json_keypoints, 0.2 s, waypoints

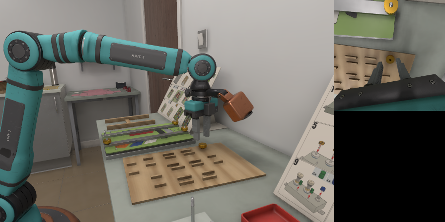R 619 -495 54, 0 0 -100, 100 0 0, 36. Camera 112 -980 310, 58 78 -24, 79 -61 -4
{"arm": {"points": [618.9, -494.8, 174.5, 590.6, -494.5, 54.5, 647.0, -494.8, 54.5]}}

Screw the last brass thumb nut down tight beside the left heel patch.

{"arm": {"points": [621.5, -497.6, 154.7, 593.1, -497.2, 34.7, 649.5, -497.5, 34.7]}}
